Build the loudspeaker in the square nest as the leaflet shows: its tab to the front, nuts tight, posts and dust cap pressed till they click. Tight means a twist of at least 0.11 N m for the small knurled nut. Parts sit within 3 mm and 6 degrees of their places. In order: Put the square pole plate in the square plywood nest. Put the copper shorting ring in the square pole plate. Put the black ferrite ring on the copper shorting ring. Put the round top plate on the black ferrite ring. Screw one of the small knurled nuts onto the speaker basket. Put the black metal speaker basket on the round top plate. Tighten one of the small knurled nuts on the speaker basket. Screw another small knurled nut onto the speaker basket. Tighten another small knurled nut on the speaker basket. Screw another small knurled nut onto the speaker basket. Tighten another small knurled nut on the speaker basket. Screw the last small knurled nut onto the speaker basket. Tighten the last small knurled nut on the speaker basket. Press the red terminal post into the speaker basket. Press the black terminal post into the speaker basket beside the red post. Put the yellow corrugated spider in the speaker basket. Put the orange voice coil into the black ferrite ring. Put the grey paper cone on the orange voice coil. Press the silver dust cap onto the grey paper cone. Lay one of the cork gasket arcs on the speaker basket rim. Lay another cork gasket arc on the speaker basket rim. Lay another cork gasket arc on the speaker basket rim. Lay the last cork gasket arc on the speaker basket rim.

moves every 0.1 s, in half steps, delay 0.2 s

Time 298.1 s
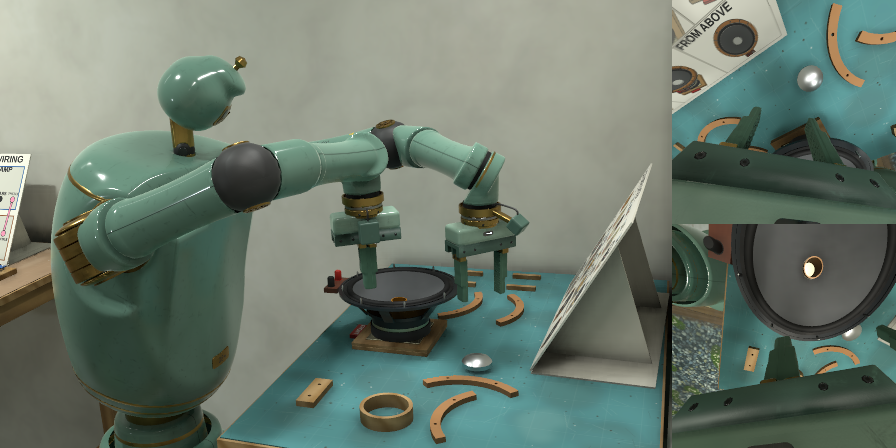C516 R505621575502600498599498515000e463557514 L554633576501600500405501468063e522578640

R473490458 L488544460499520498500
R485496479 L494522482
hold
L500502500499500498500
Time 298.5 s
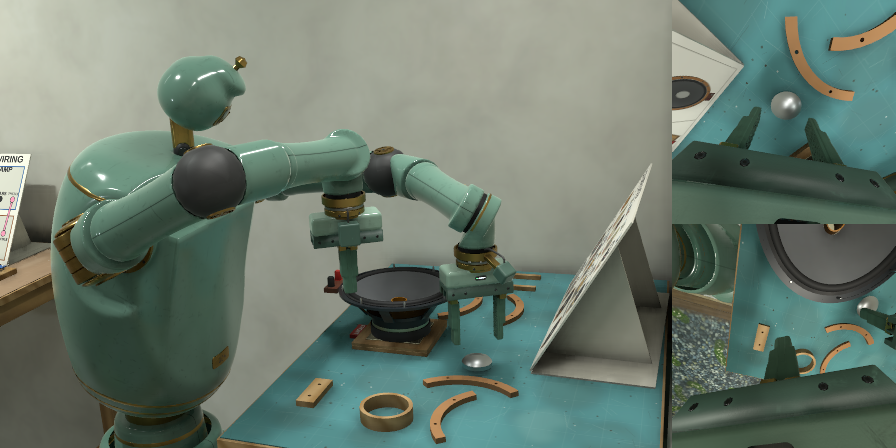C516 R498618563500600499599500515000e456555506 L550644565500600500401500486063e519585631

hold
hold
hold
hold
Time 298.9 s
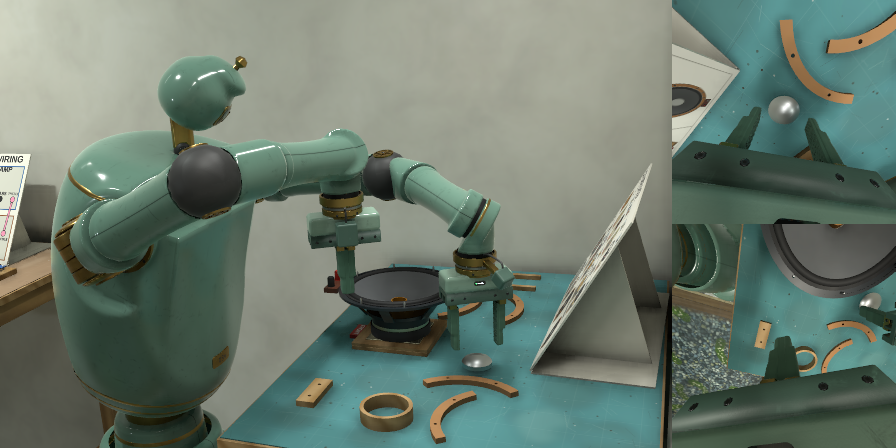C516 R498618563500600499599500514000e456555506 L550645565501600500401501486063e519585631

hold
L500518500
L501532502
L498538501
L498530501
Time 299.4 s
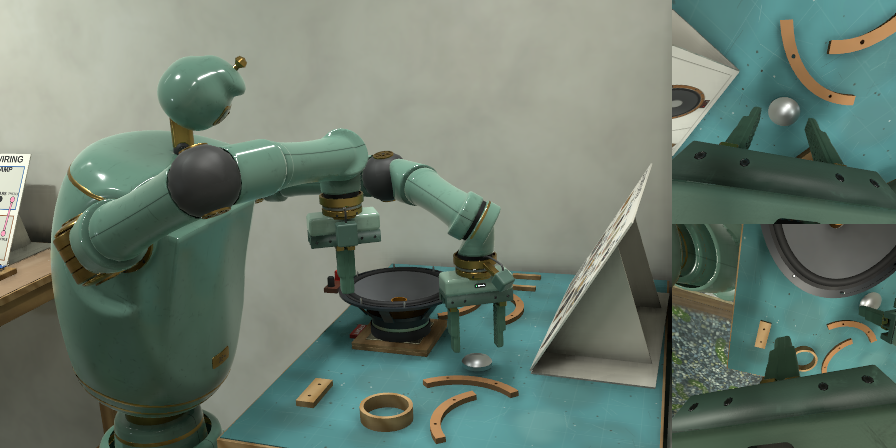C516 R498618563500600499599500514000e456555506 L550648565501600500401501486063e519587631

L498522501
L500514500
L500506500
hold
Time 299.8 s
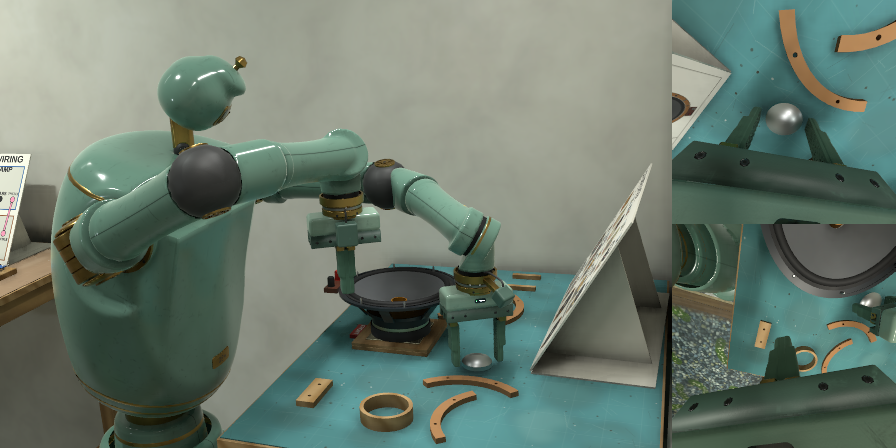C516 R498618563500600499599500514000e456555506 L551653565501600500401501486063e519590631

L498500501500500500460
L498500501500500500460
L500502500500500500460
L500502500500500500490
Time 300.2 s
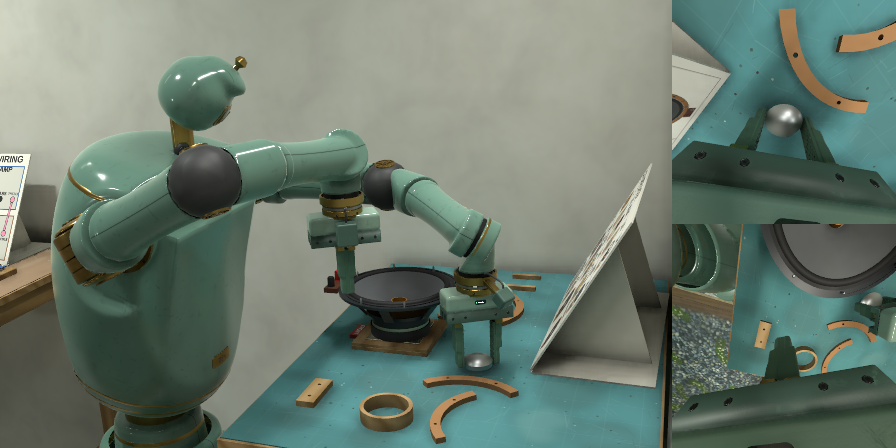C516 R498618563500600499599500514000e456555506 L550653565501600500401501486049e519590631

L498502501500500500490
L498500501500500500490
hold
hold
hold
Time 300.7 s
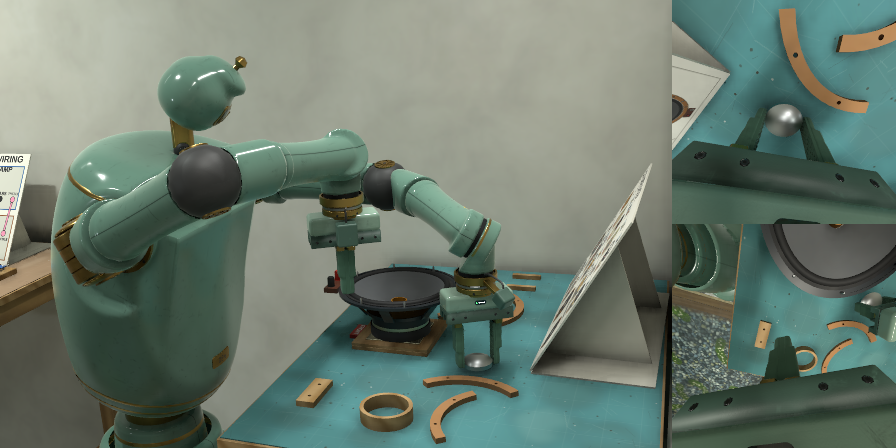C516 R498618563500600499599500514000e456555506 L550653565501600500401501486049e519590631

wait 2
L500478500
L500452500
L498424501
L497410502e498444504
L492404510
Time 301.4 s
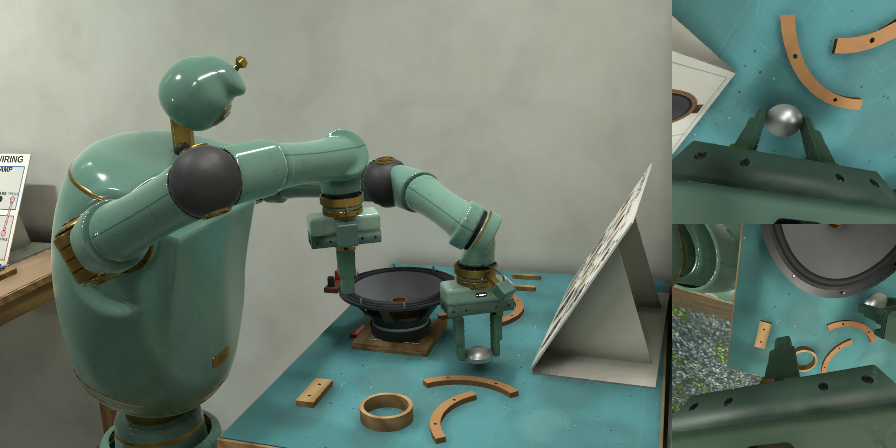C516 R498618563500600499599500514000e456555506 L551646565501600500401501486049e519585631

L482408520
L464424542
L449444563
L438472576
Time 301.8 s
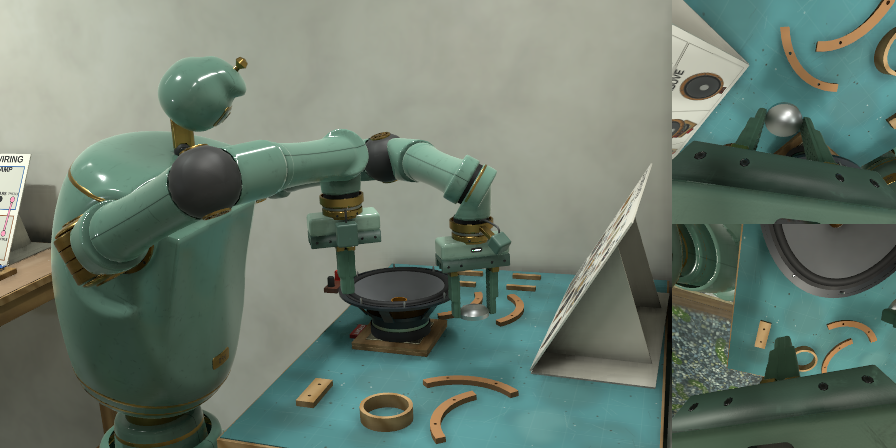C516 R498618563500600499599500514000e456556506 L548626568501600499401501486049e520572638

L434492581
L431506583
L432514582
L440530575
